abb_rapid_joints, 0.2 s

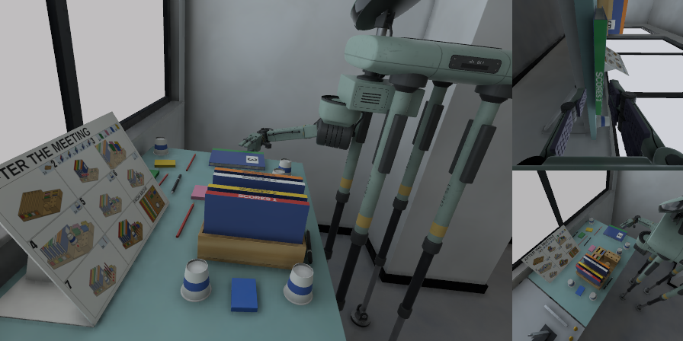R joints 104 77 -107 73 -10 97 160, 543 -302 785, 34 94 0, 0 0 100, 36. Torso joints 585. Base. Camera 460 983 1269, 1 -91 -41, -99 -6 10
MoveAbsJ [103.5,77.2,-107.2,72.7,-10.4,97.3,159.9], vmax, fine, tool0;
g_MoveTo 35.7;
Set_torso [585.2];
Set_base [0.0,0.0,0.0];

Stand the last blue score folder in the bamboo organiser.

MoveAbsJ [104.2,77.3,-107.4,76.2,-10.5,94.6,160.3], vmax, fine, tool0;
Set_base [-0.1,0.1,0.0];
